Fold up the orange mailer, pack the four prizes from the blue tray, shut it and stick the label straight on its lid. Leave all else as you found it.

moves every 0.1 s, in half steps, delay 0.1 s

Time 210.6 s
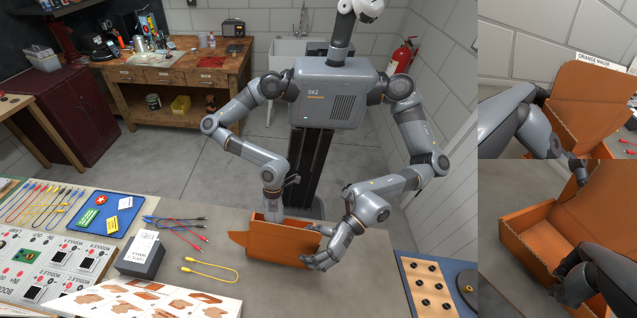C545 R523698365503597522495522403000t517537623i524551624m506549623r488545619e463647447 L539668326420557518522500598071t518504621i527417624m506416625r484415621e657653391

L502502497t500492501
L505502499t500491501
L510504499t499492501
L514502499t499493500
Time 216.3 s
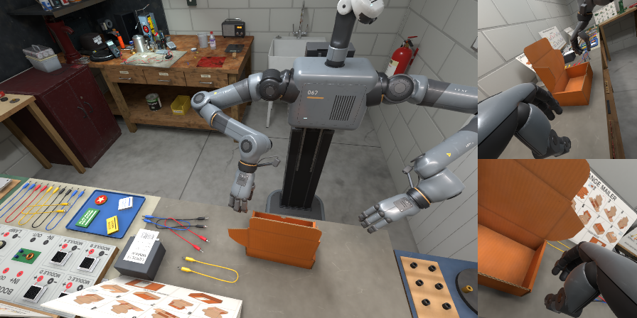C545 R494675371503600507453507412033t517522623i526572624m506572624r485571621e454629466 L599675352475597506591521537040t517481623i526424624m506424625r485424621e698607411

R450490509491524506500e498482527 L522506525483524485500t500494500i500503500
R461492507492518505500 L518506520487518490500t501486497i499508499m500505499r500501500
R482496503 L508502510494508494500t500498500i500502500m500501500
L502500501t500505500i500499500
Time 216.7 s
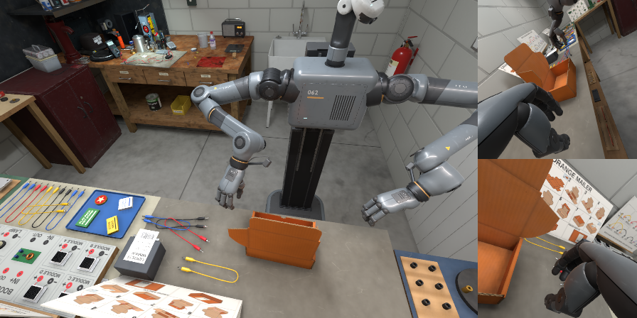C545 R484673373500600500439500420033t517522623i526572624m506572624r485571621e453626472 L604676357485599498597515519030t517474623i526429624m506427624r485426621e699603414

hold
hold
L500500500
hold
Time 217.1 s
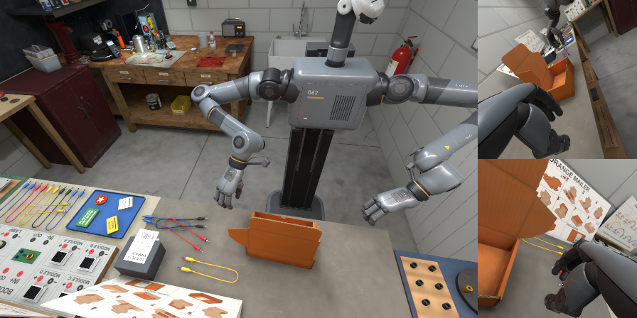C545 R484673373500600500439500421033t517522623i526572624m506572624r485571621e453626473 L604676357487599497597514519035t517479623i526428624m506427624r485427621e699602414

L502498504
hold
hold
hold
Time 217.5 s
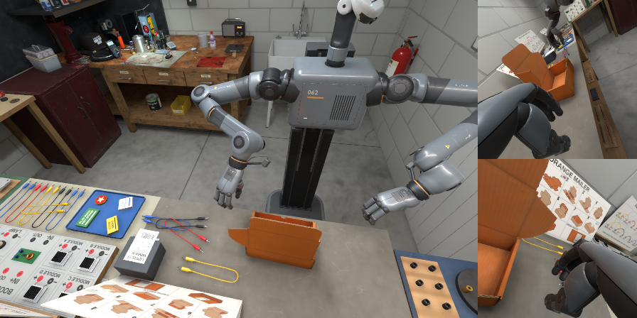C545 R484673373500600500439500421033t517522623i526572624m506572624r485571621e453626472 L605676357487599497597514519035t517479623i526428624m506427624r485427621e700602414

Ri500501500
Rt500494501i501508502m500504501r500497499
Rt500482501i501516502m500514502r501484490
Rt500473500i503527500m500526501r502470470
Rt500472497i503526497m500529499r501473454
Rm500522498r500486461
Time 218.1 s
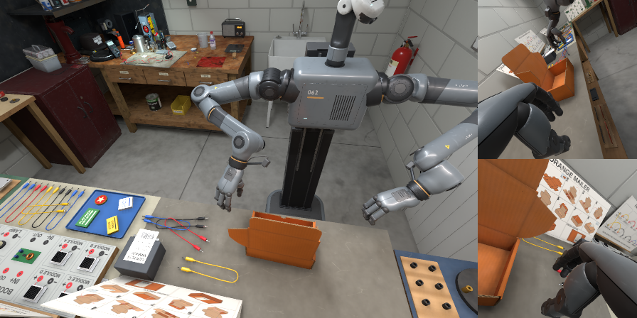C545 R484673373500600500439500421054t517511625i527584627m506581626r486561614e453626472 L605676357487599497597514519035t517479623i526428624m506427624r485427621e700602414

Rr500497479
Rr500501491
Rm500501500
hold
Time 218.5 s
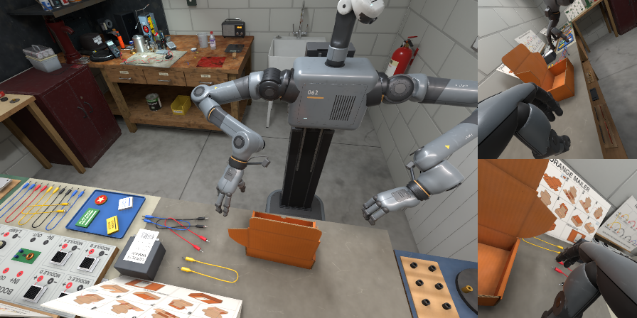C545 R484673373500600500439500421096t516488622i529606623m506607624r487539569e453626472 L605676357487599497597514519035t517479623i526428624m506427624r485427621e700602414

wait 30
B500500499
B500500494
B500500486
B500500477
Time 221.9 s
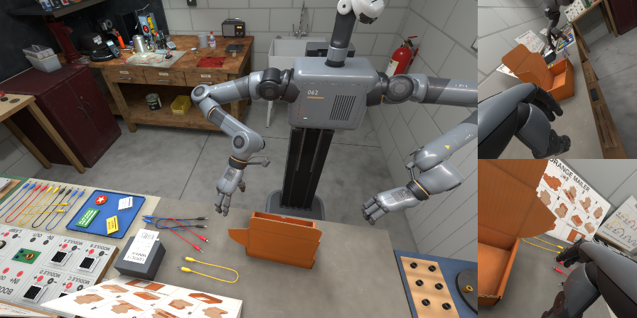C545 R483673373500600500439500421096t516488621i529606623m506607625r487540567e453626473 L604676357487599497597514518035t517479623i526428624m506427624r485427621e699602414

R497500501500502500500 B500500470
B500500464
R499500502 B500500458
L500500500500502500500 B500500452
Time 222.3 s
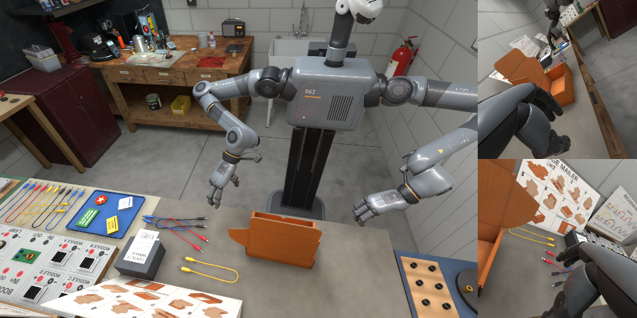C545 R475673382500600500432500427096t516488621i529606623m506607625r487540567e454626484 L595676355486599498599514510035t517479623i526428624m506427624r485427621e694602404

B500500446
R499500502 L497498501 B500500441
B500500436
B500500432
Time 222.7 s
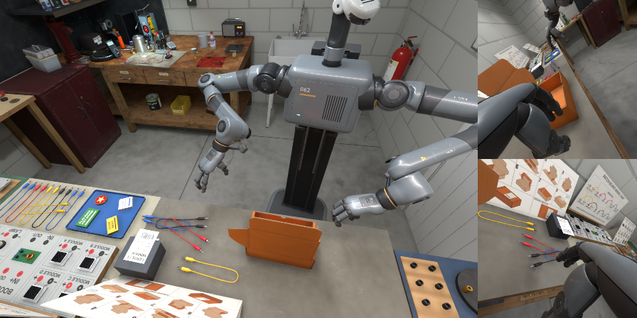C545 R462673400500600500421500439096t516488621i529606623m506607625r487540567e458626504 L576676355486599501599514494035t517479623i526428624m506427624r485427621e682602387

L500500500 B500500428
B500500424
B500500421
R499500502 L499500502 B500500418
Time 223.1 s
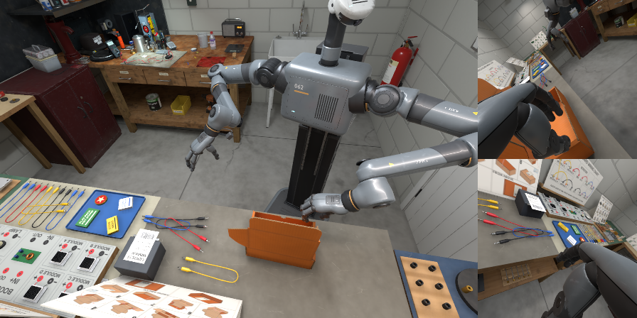C545 R450673427500600500410500457096t516488621i529606623m506607625r487540567e468626529 L551676358487599504595514473035t517479623i526428624m506427624r485427621e662602367

B500500416
B500500415
B500500415
B500500415
